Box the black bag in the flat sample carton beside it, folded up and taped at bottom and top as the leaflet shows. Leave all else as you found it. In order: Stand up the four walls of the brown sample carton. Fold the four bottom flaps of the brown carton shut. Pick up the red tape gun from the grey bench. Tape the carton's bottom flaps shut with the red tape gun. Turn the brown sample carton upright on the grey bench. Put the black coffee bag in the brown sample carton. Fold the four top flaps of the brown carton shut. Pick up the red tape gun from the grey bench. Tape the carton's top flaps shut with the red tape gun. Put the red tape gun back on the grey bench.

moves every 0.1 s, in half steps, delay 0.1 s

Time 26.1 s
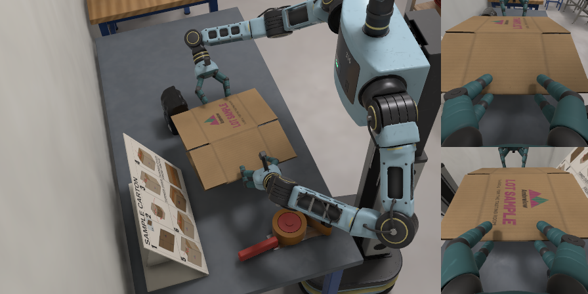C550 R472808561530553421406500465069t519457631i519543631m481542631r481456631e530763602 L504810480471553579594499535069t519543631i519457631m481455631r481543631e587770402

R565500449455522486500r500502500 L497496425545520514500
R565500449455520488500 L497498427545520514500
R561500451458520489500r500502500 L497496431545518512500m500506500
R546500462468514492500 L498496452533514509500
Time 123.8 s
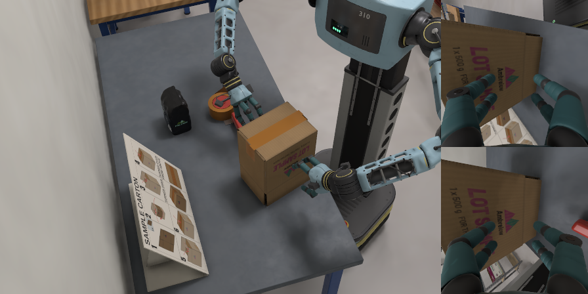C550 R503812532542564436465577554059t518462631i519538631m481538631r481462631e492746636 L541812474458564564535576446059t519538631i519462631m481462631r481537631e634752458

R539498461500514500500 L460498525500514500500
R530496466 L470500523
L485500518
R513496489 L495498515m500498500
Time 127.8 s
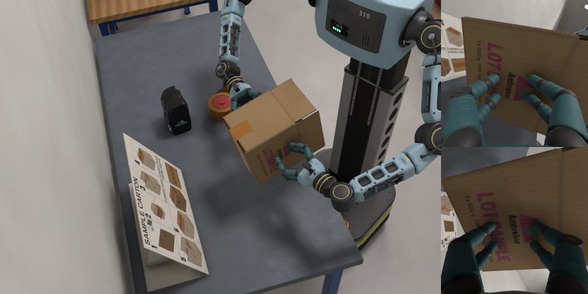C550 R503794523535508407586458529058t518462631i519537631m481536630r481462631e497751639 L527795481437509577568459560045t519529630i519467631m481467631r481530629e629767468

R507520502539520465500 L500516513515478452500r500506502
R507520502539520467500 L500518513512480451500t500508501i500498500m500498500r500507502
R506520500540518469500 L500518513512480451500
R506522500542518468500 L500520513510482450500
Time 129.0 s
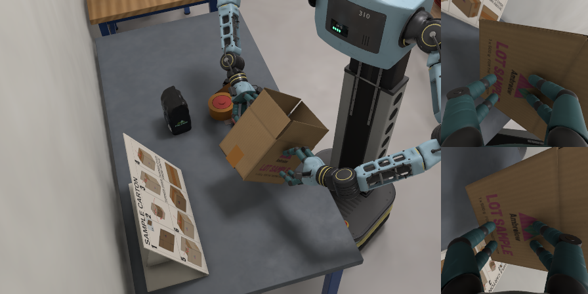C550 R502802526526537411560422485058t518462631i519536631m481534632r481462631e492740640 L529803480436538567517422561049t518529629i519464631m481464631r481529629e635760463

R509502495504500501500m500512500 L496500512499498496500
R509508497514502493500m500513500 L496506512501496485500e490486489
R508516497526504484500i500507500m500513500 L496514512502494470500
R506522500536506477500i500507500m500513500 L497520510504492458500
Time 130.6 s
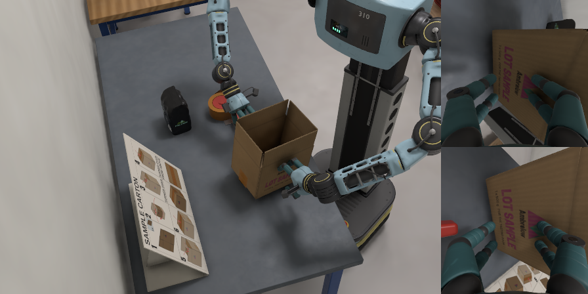C550 R500819530539564433532423445065t518462631i519544631m481545631r481462631e484735625 L529820479462564567468423555055t518535630i519464631m481464631r481533631e620756461

Ri500494500m500501500
Rm500498500 Lt500502500i500498500m500498500r500502500
Rm500496500 Lt500502501r500502500
Rm500494500
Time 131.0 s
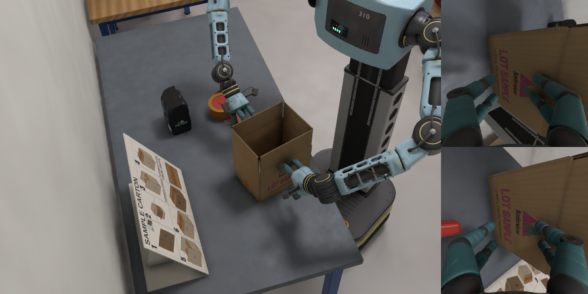C550 R500820530538564434533423445061t518462631i519539631m481548631r481462631e484735625 L529820478462564566467423555057t518537631i519463631m481463631r481536631e620756461

Rm500492500
Rm500493500
R502500499m500495500
hold
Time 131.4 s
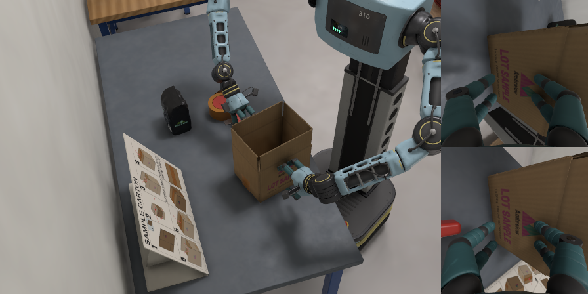C550 R500820530538564434533423445060t518462631i519538631m481541631r481462631e484735625 L530820478461564566467423556060t518538631i519462631m481462631r481537631e620756461

Lt500500499
hold
hold
R490498520 L515498482
R481498536 L524498466
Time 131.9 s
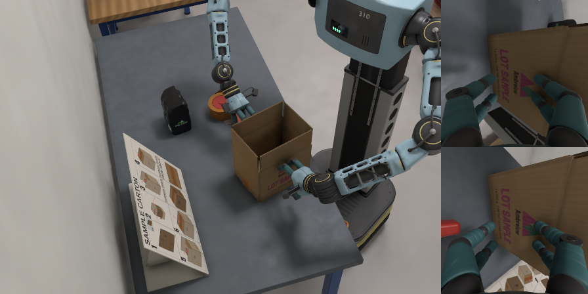C550 R500820530538564434533423445060t518462631i519538631m481539631r481462631e484735625 L530820478462564566467423556059t518538631i519462631m481462631r481537631e620756461

R481498536 L523498464
R488498526500500500500 L517500477
hold
R499500504
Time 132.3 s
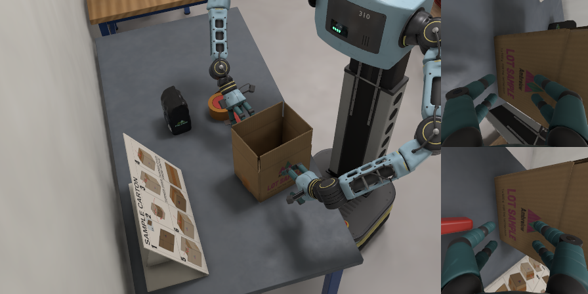C550 R497820535538564434533423445060t518462631i519538631m481539631r481462631e485735629 L533820474461564566468423556060t518538631i519462631m481462631r481537631e621755461

hold
hold
R466466516507478513500t500494500i500506500m500505500r500494500
R428434536514456527500t500482500i500517500m500517500r500482500
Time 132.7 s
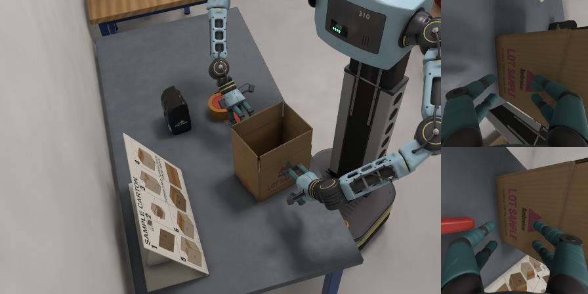C550 R497820535539564434533424445060t518462631i519538631m481539631r481462631e485735629 L533820473462564566467423556060t518538631i519462631m481462631r481537631e621755461

R393408551520438539500t500475501i500527500m500527501r500473500
R381404559524432544500m500522500
R376406563527430546500t500489499
R376412563527428546500
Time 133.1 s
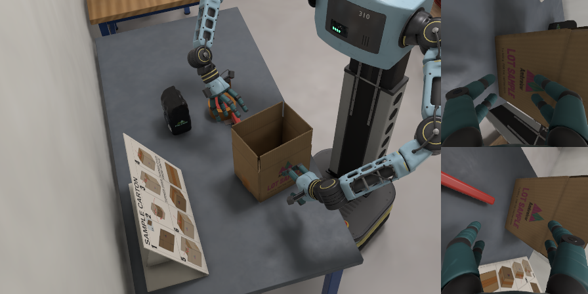C550 R482807543542577453562437453110t518437632i519564632m481563632r481437632e485728630 L533820473462564566467423556060t518538631i519462631m481462631r481537631e621755461

R376422563527428546500
R378434562527426546500
R378446562527426548500
R380458562527426548500
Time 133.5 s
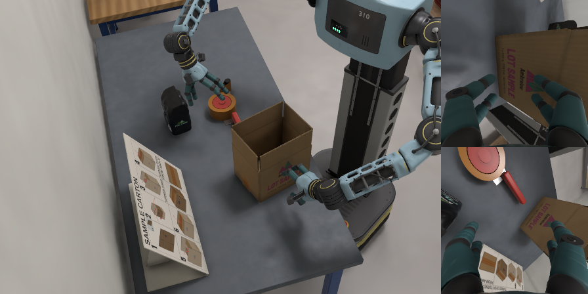C550 R463797553535591479589460476112t518434631i519566631m481566631r481434631e483723627 L533820473461564566467423556060t518538631i519462631m481462631r481537631e621755461

R380470562527428548500e487478456
R382480563527428548500e489480462 L503498501
R382490563527428548500e491484469
R388494561525430546500e495486480
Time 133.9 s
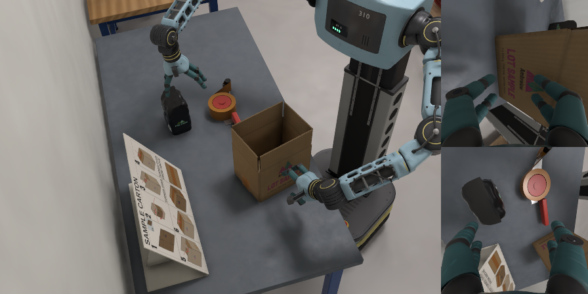C550 R443793563515599502598485509112t518434631i519566631m481566631r481434631e481720622 L533820473461564566467423556060t518538631i519462631m481462631r481537631e621755461

R417498547518448534500e499492490
R452496527512468521500e497500492
Re497500492
R495498504
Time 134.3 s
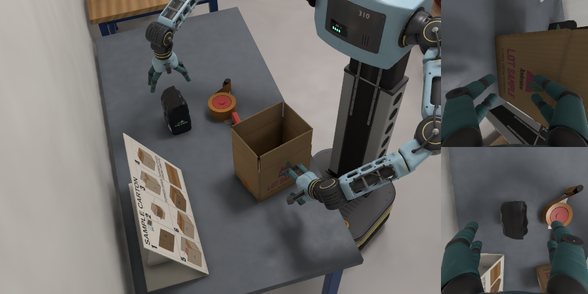C550 R431792570497599512594499534112t518434631i519566631m481566631r481434631e481719620 L533820474462564566467424556060t518538631i519462631m481462631r481537631e621755461

hold
hold
R503534503500498500500
R506570504500496500500
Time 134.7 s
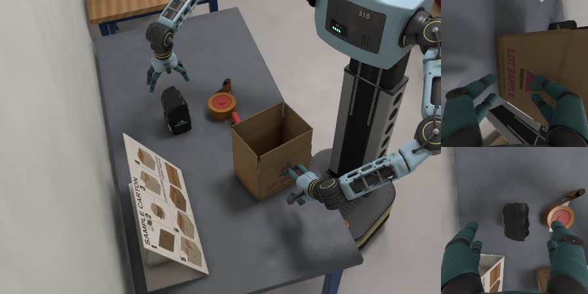C550 R430793570495599513594500535112t518434631i519566631m481566631r481434631e481719620 L533820473462564566467423556060t518538631i519462631m481462631r481537631e621755461

R506602506500494500500
R506612504500492500500
R506608504
R507598502t500505500i500495500m500495500r500505500
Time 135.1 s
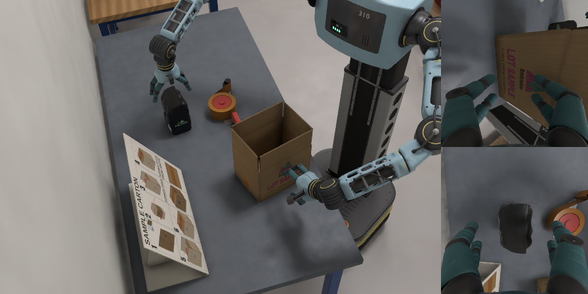C550 R430807571496599514592499538112t518434631i519566631m481566631r481434631e480723617 L533820474462564566467424556060t518538631i519462631m481462631r481537631e621755461

R505576502
R505554502499500503500t500505500
R503530501t500501500i500499500m500499500r500501500
R503514501t500506501i500491502m500491502r500508502
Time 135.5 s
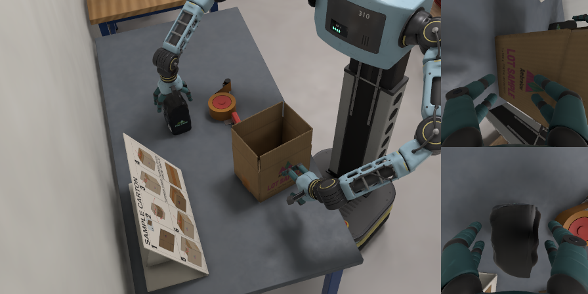C550 R431819571495599513592499539105t518440631i519561631m481561631r481439631e480728613 L533820473462564566467424556060t518538631i519462631m481462631r481537631e621755461

Rt500501500i500498500m500498500r500502500
Rt500506501i500492502m500492502r500508502
Rt500503500i500499499m500499499r500501499
Rt500511500i500491499m500492499r500508499
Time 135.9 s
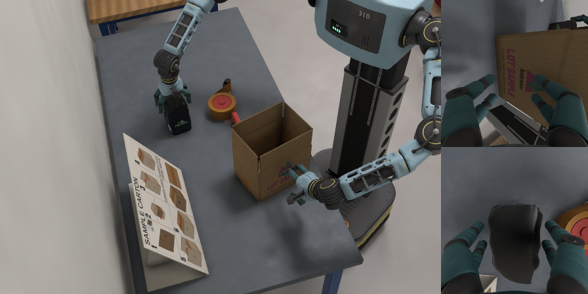C550 R431821571495599513592500539095t518444632i519556633m481555633r481444633e480729613 L533820474462564566467424556060t518538631i519462631m481462631r481537631e621755461

Rt500510499m500493498r500507498
Rt500509499i500491499m500491499r500509499
Rt500504499i500497499m500497499r500503499
Rt500503500i500496500m500495500r500505500
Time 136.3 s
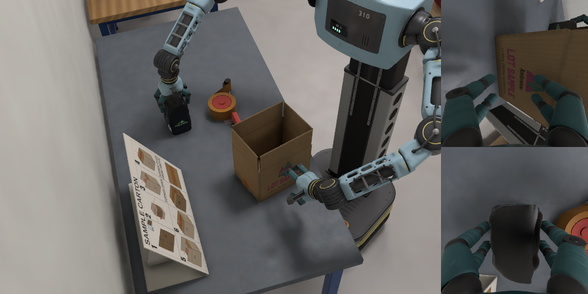C550 R430821571495599513592500539077t518455631i519548631m481548631r481452631e480729613 L533820474462564566467424556060t518538631i519462631m481462631r481537631e621755461

Ri500495500m500495500r500505500
Rt500512500i500482500m500482500r500518500
Rt500522497i500467496m500468496r500532496
Rt500525496i500463494m500464494r500537494
Rt500519497i500473495m500473495r500527495
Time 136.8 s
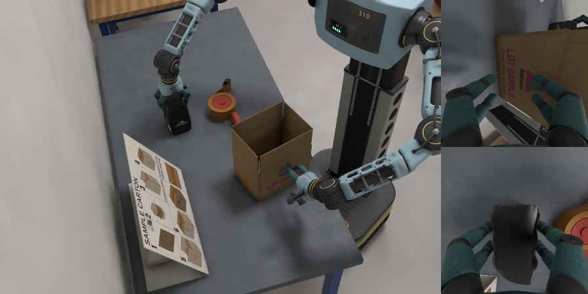C550 R431821571495599513592500539058t518463630i519538631m481538631r481462631e480729613 L533820474462564566467424556060t518538631i519462631m481462631r481537631e621755461

Rt500514499i500482497m500481497r500519497
Rt500510499i500487498m500487498r500514498
Rt500508500i500491499m500490499r500510499
Rt500506499i500493499m500493499r500508499
Rt500505500i500494499m500494500r500506499
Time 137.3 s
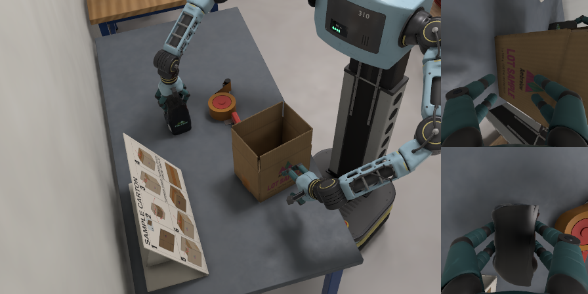C550 R430821571495599513592500539053t518466631i519536631m481536631r481464631e480729613 L533820474462564566467424556060t518538631i519462631m481462631r481537631e621755461

Ri500495499m500494500r500506499
Rt500504500m500494500r500505500
Ri500495500m500494500
Rm500495500r500504500
R504496499t500504500i500495500
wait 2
R504482501r500504499
R504466501
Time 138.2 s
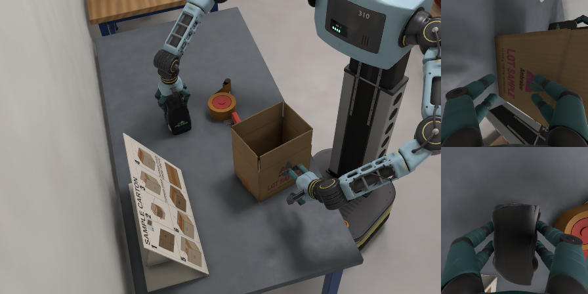C550 R431821571495599513592500539058t518464632i519539631m481539631r481462632e480729613 L533820474462564566467424556060t518538631i519462631m481462631r481537631e621755461

R504438501i500495500m500495500
R504410501
R504380499
R504370501e506456528 L504498501e496500501
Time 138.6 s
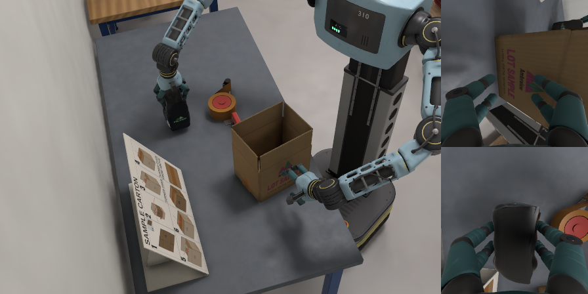C550 R431812571494599513592500539059t518464632i519540632m481539632r481461631e480726616 L532820474462564566467424556060t518538631i519462631m481462631r481537631e621755461

R504396501 Le496496499
R504434501
hold
hold
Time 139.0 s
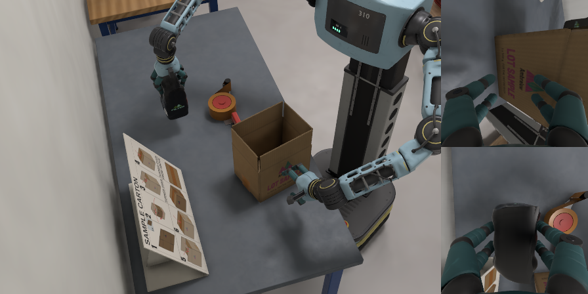C550 R431798571494599513592500539059t518464632i519540632m481539632r481461631e481720621 L533820474461564566467424556060t518538631i519462631m481462631r481537631e621755460

hold
hold
R504494501
hold
R508490497
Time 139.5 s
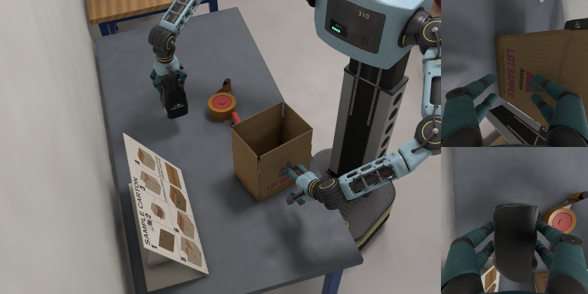C550 R431797571495599513592500539059t518464632i519540632m481539632r481461631e481720621 L532820474462564566467424556060t518538631i519462631m481462631r481537631e621755460

R529466479
R554436460500498500500
R574412444
R586400438500496500500
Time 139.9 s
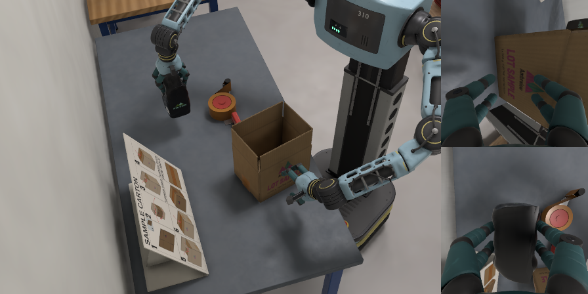C550 R435792568495599513592500539059t518464632i519540632m481539632r481461631e481719621 L532820474462564566467424556060t518538631i519462631m481462631r481537631e621755460

R591396434500496500500
R592398431500496500500
R592400429499496498500e498462469
R594402431499496498500e497460461
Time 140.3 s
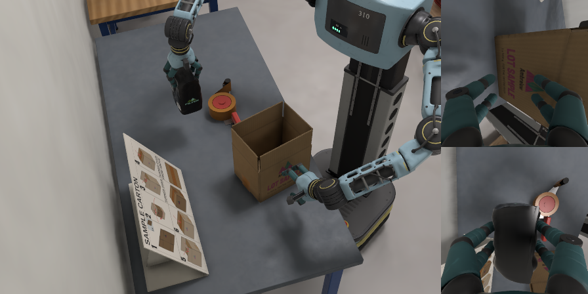C550 R448777557493599513591501541059t518464632i519540632m481539632r481461631e482715621 L533820474462564566467423556060t518538631i519462631m481462631r481537631e621755460

R598406429501496497500e497456450
R602410428502496499500
R605418425502496499500
R606424422499496498500
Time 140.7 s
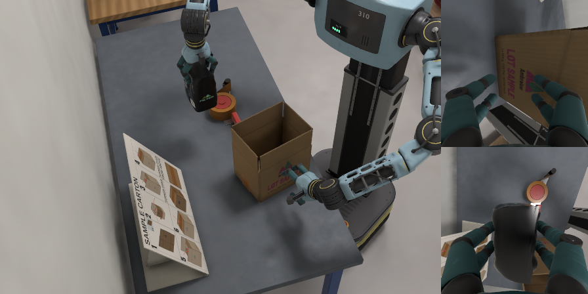C550 R462764546493599513590501543059t518464632i519540632m481539632r481461631e481709616 L532820473462564566467424556060t518538631i519462631m481462631r481537631e621755460

R609432419499494498500
R613438417
R617450416499494498500e513460411
R619460415e518462407
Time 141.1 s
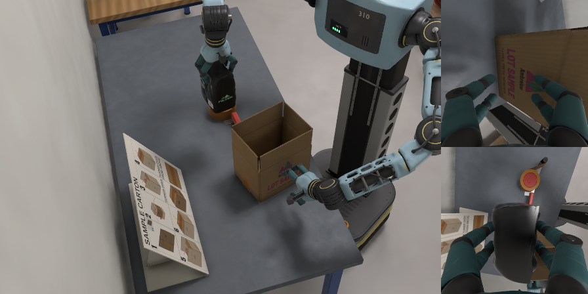C550 R478754534493599513589501545059t518464632i519540632m481539632r481461631e482703605 L532820473462564566467424556060t518538631i519462631m481462631r481537631e621755460

R620470415499494498500e524468400
R622480414e529474396
R622492414499494498500e535482394
R622500414e540486392
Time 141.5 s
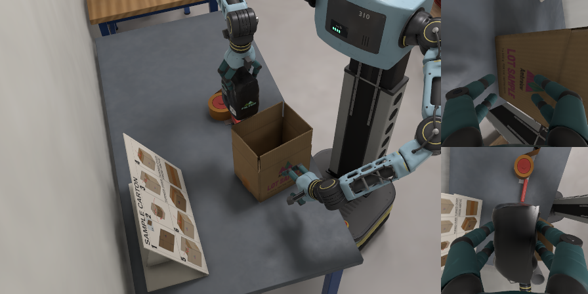C550 R495750520493599513588500548059t518464632i519540632m481539632r481461631e485698591 L533820473462564566467423556060t518538631i519462631m481462631r481537631e621755460

R622510414499494498500
R617520418
R587554441497496499500
R554592466
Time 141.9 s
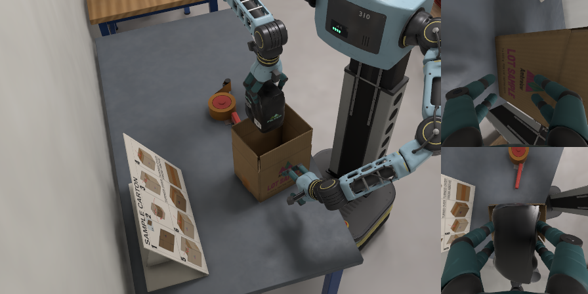C550 R513752507492599513587500550059t518464632i519540632m481539632r481461631e491696574 L533820473461564566467423556060t518538631i519462631m481462631r481537631e621755460

R523624488
R506640500
R501648504
R502648506
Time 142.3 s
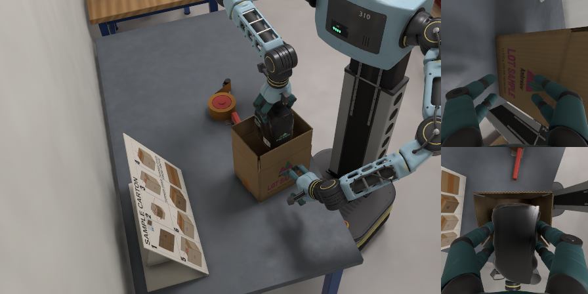C550 R517770504492599513586500550059t518464632i519540632m481539632r481461631e493702567 L533820473461564566467423556060t518538631i519462631m481462631r481537631e621755460

R503648503
R503646503
R503644503e508566476
R502638506
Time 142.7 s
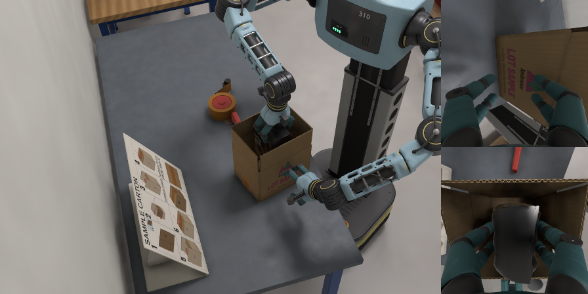C550 R518794504493599513586500550059t518464632i519540632m481539632r481461631e492713563 L533820473461564566467423556060t518538631i519462631m481462631r481537631e621755460

R502624506
R501606504
R501582504
R501560504t500504499r500504500
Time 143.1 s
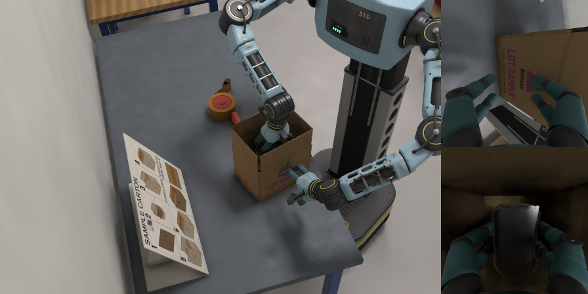C550 R518813504493599513586500550059t518464632i519540632m481539632r481461631e494723560 L533820473461564566467423556060t518538631i519462631m481462631r481537631e621755460

R501536504t500497501i500501501m500501501r500498501
Rt500485501i500512501m500512501r500487501
Rt500477500i500519500m500519500r500480500
Rt500480499i500517499m500518499r500481499
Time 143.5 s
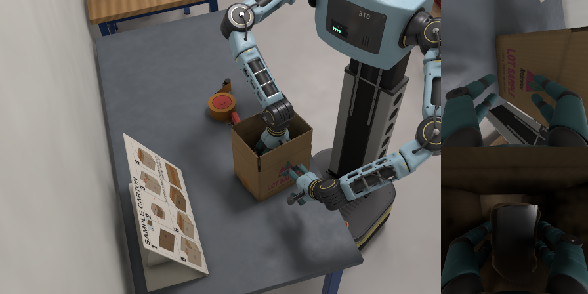C550 R518819504493599512586500551075t518455633i519546633m481546633r481454632e495727559 L533820473461564566468423556060t518538631i519462631m481462631r481537631e621755460

hold
Rr500495499
Rm500502499
hold
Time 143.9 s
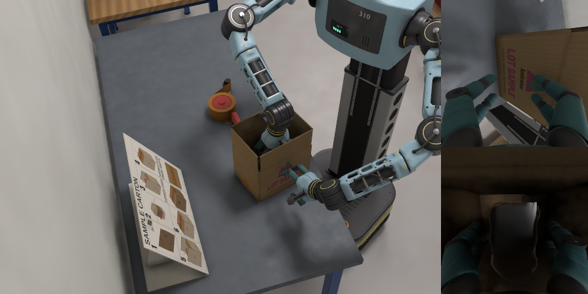C550 R518819504493599512586500551104t518439632i519560632m481560632r481440631e495727559 L533820473461564566467423555060t518538631i519462631m481462631r481537631e621755460

hold
hold
hold
hold
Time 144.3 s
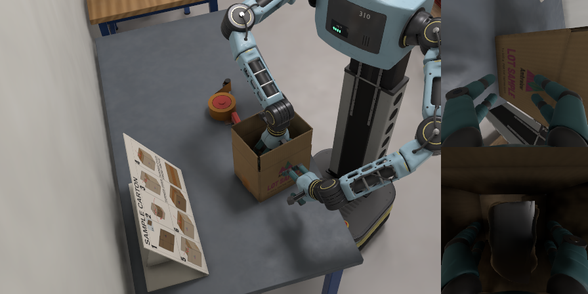C550 R518819504493599512586500551104t518439632i519560631m481560631r481439631e495727559 L533820473461564566468423555060t518538631i519462631m481462631r481537631e621755460

hold
R498500505
hold
hold
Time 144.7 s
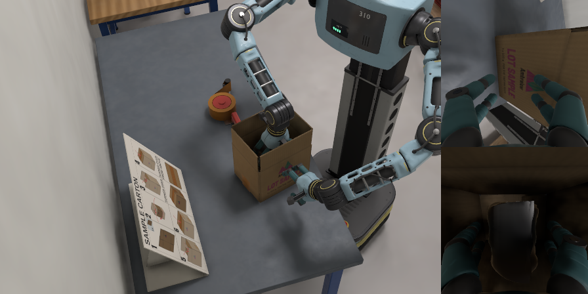C550 R518819504493599512586500551104t518439632i519560631m481560631r481439631e495727559 L533820473461564566468423555060t518538631i519462631m481462631r481537631e621755460

R499500503
hold
hold
hold
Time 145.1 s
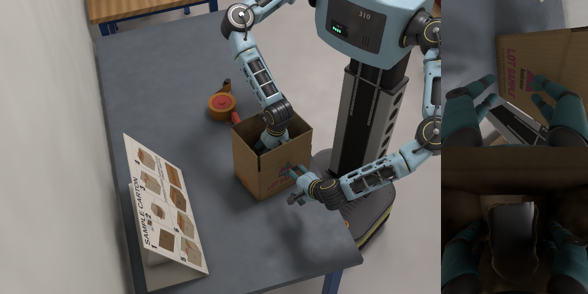C550 R517819504493599512586500551104t518439632i519560631m481560631r481439631e495727559 L533820473461564566468423555060t518538631i519462631m481462631r481537631e621755460

R501482504
R501460504
R501422502
R501390502
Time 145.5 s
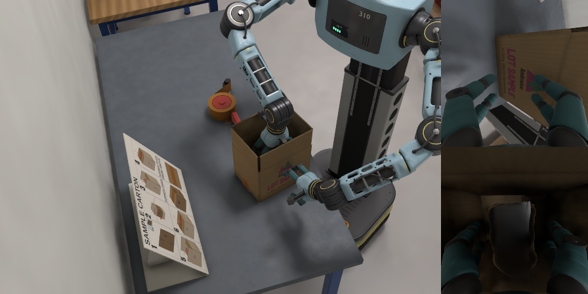C550 R517816504493599512586500551104t518439632i519560631m481560631r481439631e494726559 L533820473461564566468423555060t518538631i519462631m481462631r481537631e621755460

R501368502
R501356504
R499350504
R499354504
